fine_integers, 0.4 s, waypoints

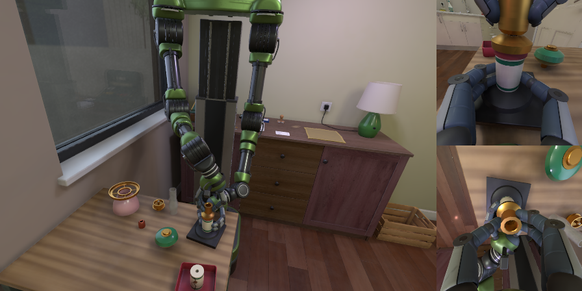R 551 85 886, 0 -8 -100, 0 -100 8, 21, tips 0 -19 144, 12 19 146, -12 19 146. L 548 83 801, 97 -18 -13, -18 -98 -2, 33, tips 0 24 144, 12 -26 146, -12 -26 146. Base. Camera 1175 178 1420, -91 -11 -41, -14 99 6
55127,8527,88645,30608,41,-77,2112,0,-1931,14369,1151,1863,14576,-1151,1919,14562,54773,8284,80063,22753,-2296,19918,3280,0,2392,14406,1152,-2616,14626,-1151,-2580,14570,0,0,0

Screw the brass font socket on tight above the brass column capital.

55381,8391,88670,28416,-11816,-369,632,0,1545,12415,1152,-926,13283,-1151,-854,13267,54687,8356,79188,22920,-2201,19646,1815,0,191,13602,1152,-724,14029,-1151,-834,14104,-9,-4,0
